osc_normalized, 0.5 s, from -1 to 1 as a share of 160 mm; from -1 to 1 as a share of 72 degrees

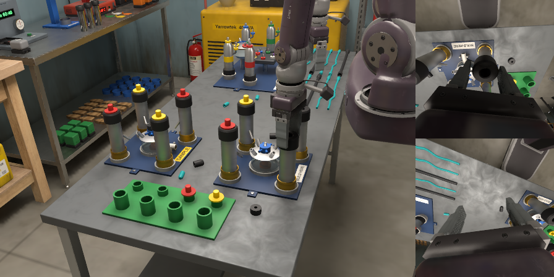R 286 -375 231, 0 0 -100, -49 87 0, 92. L 279 34 168, 0 1 -100, 23 97 1, 60. Base. Camera 98 947 681, 36 -80 -48, -92 -38 -6

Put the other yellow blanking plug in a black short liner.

[-0.002, -0.001, 0.000, 0.000, 0.000, 0.000, -0.95, 0.091, 0.073, 0.202, 0.003, -0.006, 0.000, -0.20, 0.000, 0.000, 0.000]
